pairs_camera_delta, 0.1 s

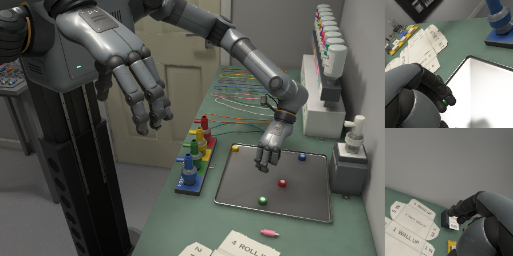R -89 -35 478, 4 85 53, 79 30 -53, 96, tips 17 -13 122, 29 106 123, 6 107 125, -18 107 121. L 227 107 1034, 3 86 51, 58 -42 69, 33, tips 17 -22 123, 26 -71 124, 6 -72 125, -13 -41 67. Base. Camera 729, -4 -85 -53

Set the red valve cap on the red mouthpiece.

R: position x=+0 y=+0 z=+0 | L: position x=+37 y=+26 z=+2 rotation rx=+0.9 ry=-7.8 rz=-5.4 grip=+1 thumb thumb_x=+0 thumb_y=+0 thumb_z=+0 index index_x=+0 index_y=+0 index_z=+0 middle middle_x=+0 middle_y=+0 middle_z=+0 ring ring_x=+0 ring_y=+0 ring_z=+0 | base forward=+0 left=+0 turn_left=+0.0
